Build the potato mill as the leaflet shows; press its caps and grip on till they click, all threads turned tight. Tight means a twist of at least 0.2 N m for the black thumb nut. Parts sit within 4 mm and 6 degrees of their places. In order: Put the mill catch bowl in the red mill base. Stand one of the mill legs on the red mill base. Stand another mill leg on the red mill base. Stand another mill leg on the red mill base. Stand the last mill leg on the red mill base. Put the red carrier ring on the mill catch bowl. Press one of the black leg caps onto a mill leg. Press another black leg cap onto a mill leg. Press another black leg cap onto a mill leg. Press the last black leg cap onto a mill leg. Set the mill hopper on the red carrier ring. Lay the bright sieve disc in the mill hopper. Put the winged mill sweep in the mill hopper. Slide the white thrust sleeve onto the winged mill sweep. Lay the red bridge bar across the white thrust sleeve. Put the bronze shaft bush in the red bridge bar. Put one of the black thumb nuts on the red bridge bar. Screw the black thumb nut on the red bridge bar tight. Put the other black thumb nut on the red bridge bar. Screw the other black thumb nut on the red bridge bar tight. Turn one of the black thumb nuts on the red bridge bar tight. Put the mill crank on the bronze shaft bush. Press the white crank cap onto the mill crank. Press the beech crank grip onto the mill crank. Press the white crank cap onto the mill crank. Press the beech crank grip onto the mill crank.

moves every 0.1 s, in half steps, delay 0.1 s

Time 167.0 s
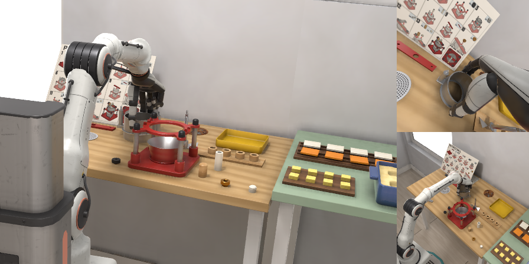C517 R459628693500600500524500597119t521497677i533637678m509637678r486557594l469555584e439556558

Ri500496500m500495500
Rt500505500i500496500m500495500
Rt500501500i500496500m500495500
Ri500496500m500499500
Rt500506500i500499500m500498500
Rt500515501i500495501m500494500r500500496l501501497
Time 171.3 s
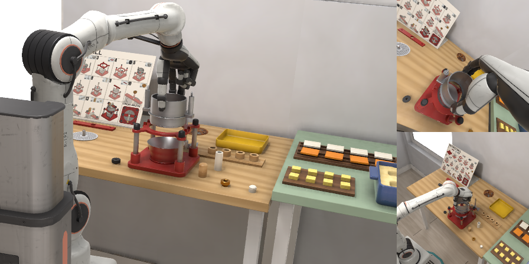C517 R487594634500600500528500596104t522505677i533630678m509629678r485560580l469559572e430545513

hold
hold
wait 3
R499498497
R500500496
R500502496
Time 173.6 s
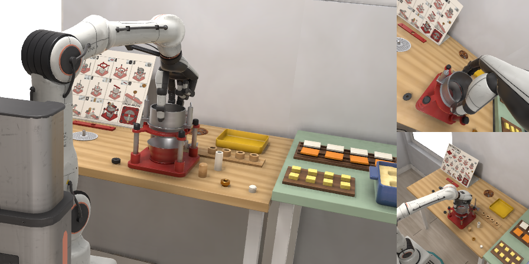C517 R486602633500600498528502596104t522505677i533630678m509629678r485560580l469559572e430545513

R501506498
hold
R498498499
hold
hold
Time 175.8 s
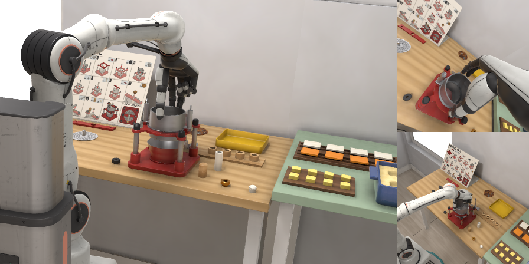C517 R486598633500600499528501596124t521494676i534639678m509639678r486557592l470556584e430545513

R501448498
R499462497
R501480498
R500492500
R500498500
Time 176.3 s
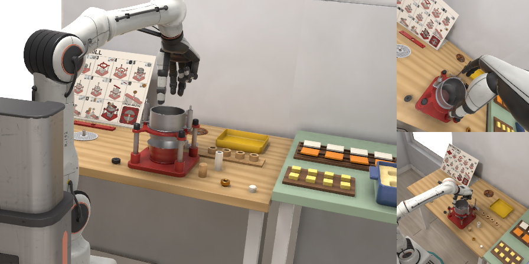C517 R486588633500600498528502596124t521494676i534639678m509639678r486557594l469556584e431545514

hold
hold
hold
R500500500
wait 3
Ri499501500m500499500
Rt500498500i497503500m499480497
Rt500495500i492506500m498443476
Rt500492499i491507499m499433449
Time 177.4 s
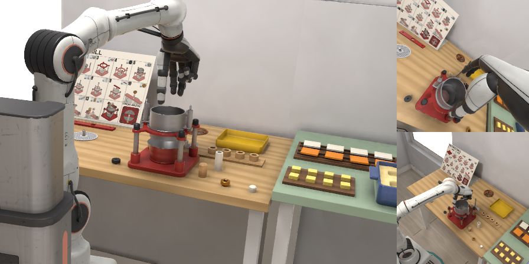C517 R486588633500600498528502596123t521493676i532641678m509633677r486557594l469556584e431545514

Rt500493499i492505498m501451435
Rm502480455
hold
Rm500499495
hold
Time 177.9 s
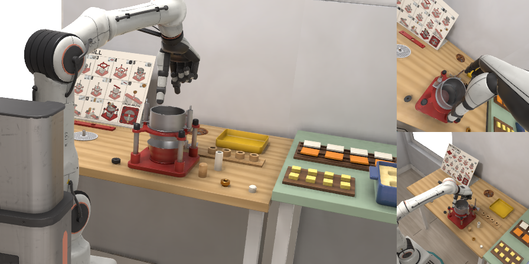C517 R486588633500600498528502596100t521484675i522648676m509562607r486557594l469556584e431545514

hold
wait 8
R475500516501500498500t500508502i499489502
R447504535499502497500t500513502i499484502
R426516548500504496500t500514501i500483501
R420528554500504496500i500488500
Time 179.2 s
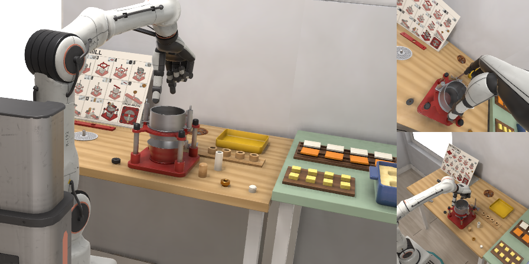C517 R481589637501600498528502596088t521490676i521638678m508562606r486557594l469556584e431545515

R416536557500502496500t500505500i500488500
R413542559500502496500i500487500
R413544559500504496500t500502498i500488500
R415544556502504496500t500508499i500488500
R416546557502504496500t500511500i500488500
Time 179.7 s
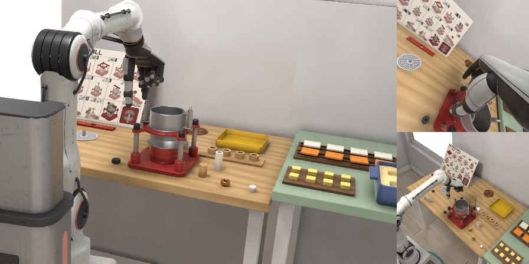C517 R459598653505600497532501595067t521501677i521616678m508562606r486557594l469556584e433546521

R415548556502504496500t500512500i500495500
R416550557502504496500t500513500i500495500
R420550554502502496500t500512500i500496500
R420550554502502496500t500511500
R420552554502504496500t500499500i500499500
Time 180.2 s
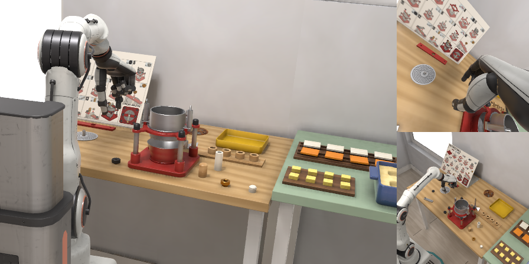C517 R434613670510599497536499593041t521521677i522604678m509562606r486557594l469556584e429548538

R422554551500504496500t500504500i500493499m500500498r500500499l501500499
R427556549500504496500t500502500i500499500m501500500r500500501l501500500
R438552542t500506500m500500501
R450546532503502499500i500499500m500500501r500500501
R471534520503502499500t500510499i500491499m500500497r500500497l500500498
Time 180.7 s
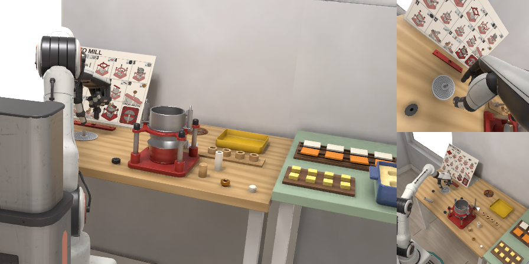C517 R415627682514599495540499592035t522526677i522602678m509562605r486557594l470556584e423554553

R483526511t500502500i500499500m500501500r500500499l500500501
R495512504i499504500m500500501l500500501
Rr500500501
Rr500500501
R502498496500500500500
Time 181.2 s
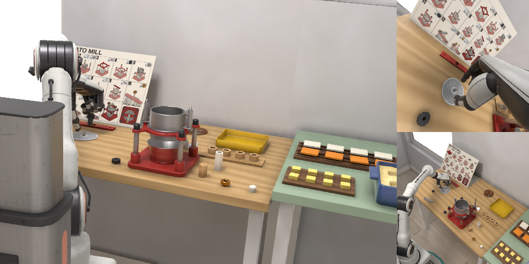C517 R411633686514599496541498591031t522530677i521603678m509562605r486557593l470556585e420557557

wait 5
R504496497
hold
hold
hold
R501504498t500506500i500495500
R503510499t500512500i500490500
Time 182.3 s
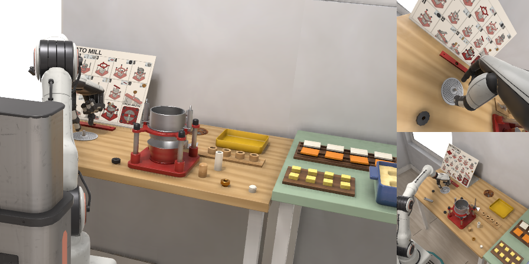C517 R411633686514599496541498591032t522530677i521603678m509562606r486557594l470556585e420556557

R503514499t500512500i500489500
R502516496t500502500i500498500
R502514496t500508498i501492498m500500497r500500497l500500498
R501512498t500502500i500496500m500501500r499500500l501500500
R501510498t500506499i500494499m500500499r500500499l501500499
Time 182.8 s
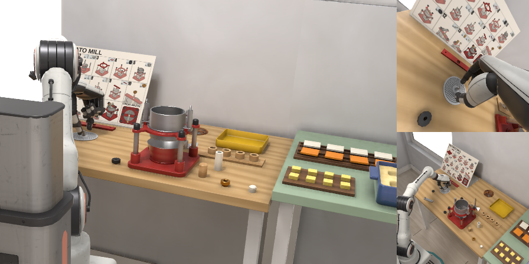C517 R411637686515599496541498591016t522541676i522593677m509562605r486557593l470556584e420557558

R501508498t501511497i501489497m500500497r500501497l501501497
Rt500499500i500501500m500500501r500500501l500500501
Rt500503499i500497499m499500500r500500499l500500499
Rt499493502i499506502m499500503r500500503l500499502
Rt500501500i500500501m500500501r500500501
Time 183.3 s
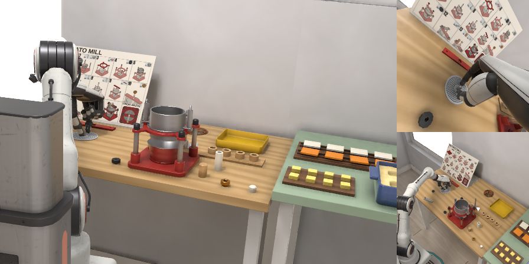C517 R411639686515599496541498591006t522547675i522587676m509562604r486557592l470556584e420557558

Rt499497502i499504502m500500502r500500502
Rt500503501i500498501
Ri500497501
Rt500505500i500494500
Rt500505500i501494500
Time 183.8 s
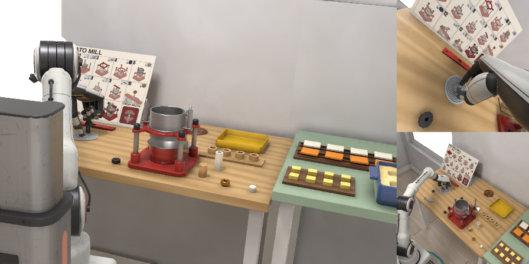C517 R411639686515599496541498591004t522548677i522586679m509562606r486557594l470555584e420557558

Rt500504500i501493500
Rt500504500i501494500
Rt500502499i500497499
Rt500506498i501493497m500500498r500500498l500501499
Rt501511496i502489495m500499495r500500496l501501496
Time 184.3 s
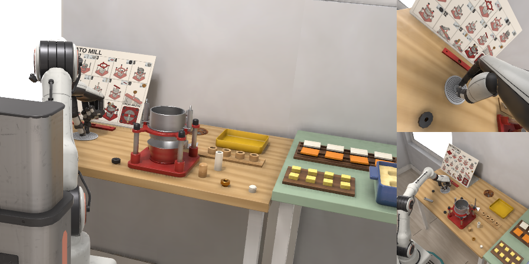C517 R411639686515599496541498591000t522551677i523581679m509562606r486557594l470555584e420557558

Rt501513496i502487496r500500496
Rm500500495r500500496l501501496
Rm500500495r500500496l501501497
Rr500500496l501501497
Rm500500496r500501496l500501497
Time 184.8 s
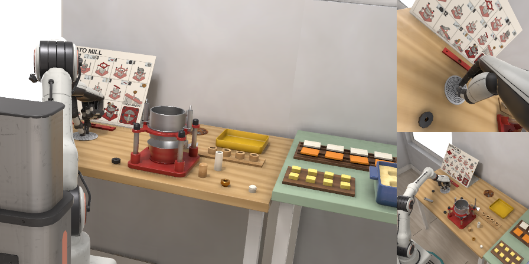C517 R411639686515599496541498591000t521552676i523580678m509561598r486557587l470557579e420557558

R504494497m500500496r500501496l500501497
R511472492
R523444483m500500496r499501496l500501497
R539424471
R552420463m500501497r499502498l500501498
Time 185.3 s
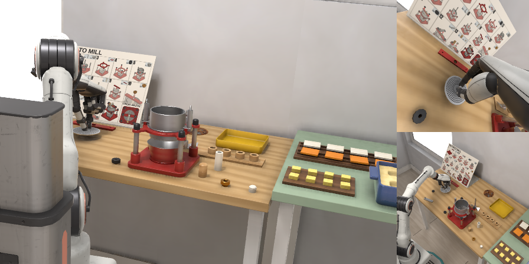C517 R414632684514599496541497591000t521552676i523580678m509562592r486558582l469559574e421555555

R562420458
R566420454t502512496m500502498r500502499
R567422452
R568424451
R570424452
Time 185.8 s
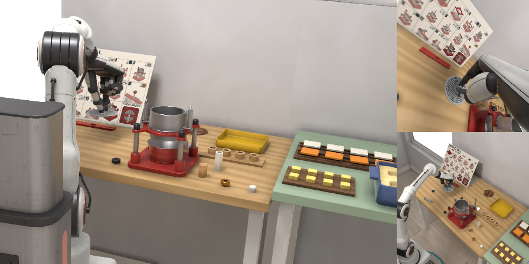C517 R431611672514599497541497591000t521552676i523580678m509564590r486560580l469559573e428549541

R573424451
R573428451
R572432448
R574434447
R576438448
